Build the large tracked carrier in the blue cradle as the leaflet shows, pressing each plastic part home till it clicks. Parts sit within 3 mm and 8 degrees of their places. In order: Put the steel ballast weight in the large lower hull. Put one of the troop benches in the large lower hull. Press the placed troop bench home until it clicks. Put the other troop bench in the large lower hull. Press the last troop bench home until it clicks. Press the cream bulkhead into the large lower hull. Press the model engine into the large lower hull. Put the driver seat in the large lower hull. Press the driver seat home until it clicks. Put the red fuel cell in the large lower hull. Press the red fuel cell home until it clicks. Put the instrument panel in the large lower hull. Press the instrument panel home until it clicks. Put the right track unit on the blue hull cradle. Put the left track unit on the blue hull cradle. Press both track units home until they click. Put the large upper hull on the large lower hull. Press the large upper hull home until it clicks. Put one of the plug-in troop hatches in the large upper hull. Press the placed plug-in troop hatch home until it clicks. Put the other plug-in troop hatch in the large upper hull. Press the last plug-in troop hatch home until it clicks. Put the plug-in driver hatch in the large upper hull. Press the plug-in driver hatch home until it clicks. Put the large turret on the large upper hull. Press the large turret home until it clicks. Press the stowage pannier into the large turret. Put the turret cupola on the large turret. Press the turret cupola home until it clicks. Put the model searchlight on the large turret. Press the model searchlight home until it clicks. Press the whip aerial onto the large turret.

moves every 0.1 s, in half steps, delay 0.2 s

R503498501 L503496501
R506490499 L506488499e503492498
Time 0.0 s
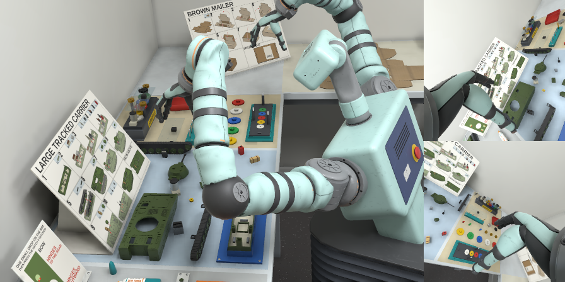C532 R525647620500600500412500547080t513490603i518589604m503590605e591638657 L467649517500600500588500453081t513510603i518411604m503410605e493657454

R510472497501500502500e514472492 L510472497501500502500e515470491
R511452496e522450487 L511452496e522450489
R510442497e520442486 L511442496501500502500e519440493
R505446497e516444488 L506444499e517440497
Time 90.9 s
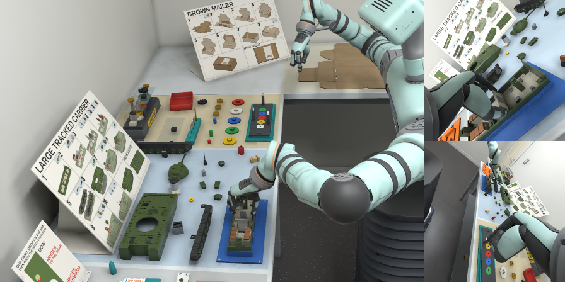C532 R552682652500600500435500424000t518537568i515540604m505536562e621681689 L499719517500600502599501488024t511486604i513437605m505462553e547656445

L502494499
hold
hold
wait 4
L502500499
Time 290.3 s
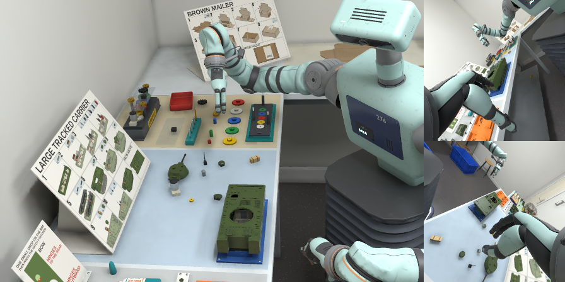C532 R488681593500600500497500400026t512520604i518559605m504559606e514690657 L536706453483594530545535418059t513510603i513415605m505463563e623680427

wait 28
L495496515t500493501i500503500
L486496531497500499500t500487501i500509500
L476496549495500499500t500485501i500510500
L466496564493500497500t500488500i500507499
L458496578492500495500t500488500i500508499
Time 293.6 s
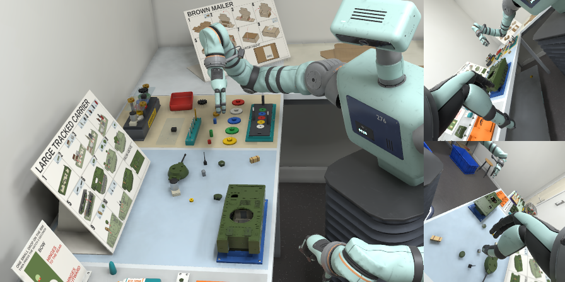C532 R488681593500600500497500400026t512520604i518559605m504559606e514690657 L534706456484594529545534417050t513504604i513419606m505463563e621681428

L454496588492500495500t500494500i500510500
L452496591493500497500t500495500i500505500
L452494591492500498500t500497500i500504500
L452494591492500498500t500497500
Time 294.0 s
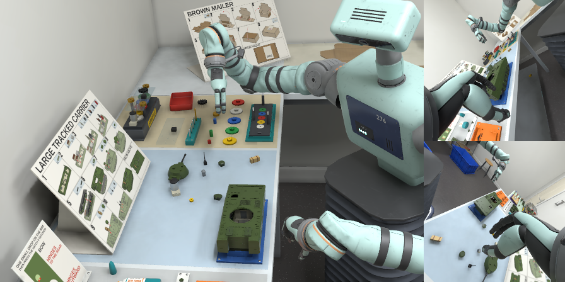C532 R488681593500600500497500400026t512520604i518559605m504559606e514690657 L525706472487596524546527415030t513490605i513431605m505463563e610682429

L452494591493498497500t500496499i500507499m500500499
L452496591492498495500t501479495i502523494m500500497
L452496591491500496500t500494499i500506499m500500499
L452494591492500498500t499504501i499493501m500500501e416480550
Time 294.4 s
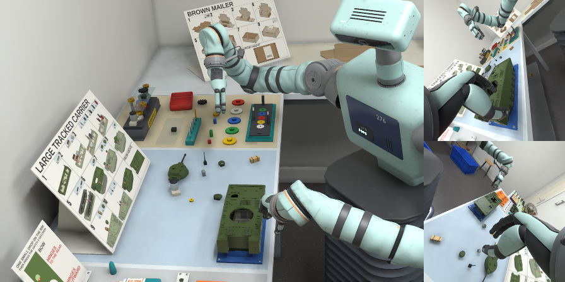C532 R488681593500600500497500400026t512520604i518559605m504559606e514690657 L514706492490598518547521414024t513486604i513436605m505463563e592681434

L452494591492500498500t499511502
L452496591492500498500
L452496591493500497500
L452496591493498497500
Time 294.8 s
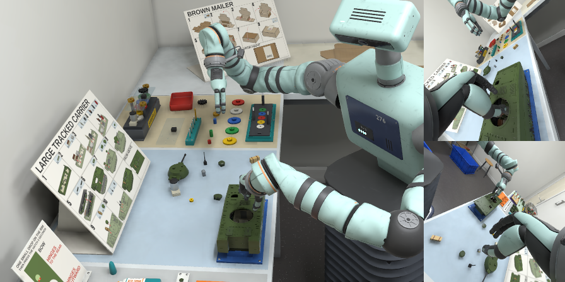C532 R488681593500600500497500400026t512520604i518559605m504559606e514690657 L503706512494599512547513413020t512483604i513438605m505463562e574677445

L451496590491498496500
L453498589492500498500
L454506588493500497500
L461524575493500497500
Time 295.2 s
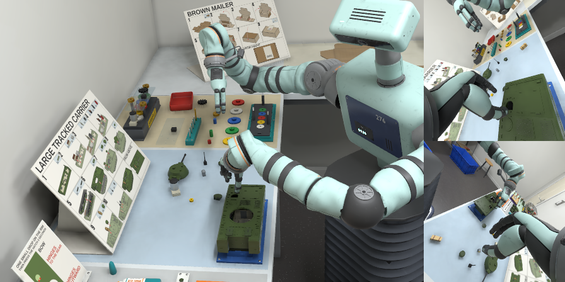C532 R488681593500600500497500400026t512520604i518559605m504559606e514690657 L491705532498600505548506412024t512486604i512436605m505463562e558672463

L471542557495498499500
L485550530
L496550509
L502540499
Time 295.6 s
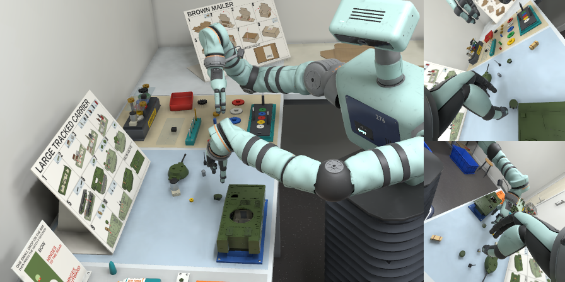C532 R488681593500600500497500400026t512520604i518559605m504559606e514690657 L483710547501600500547500412024t512486604i512436605m505463562e550672483

L503528498
L503516501
L503508501
hold
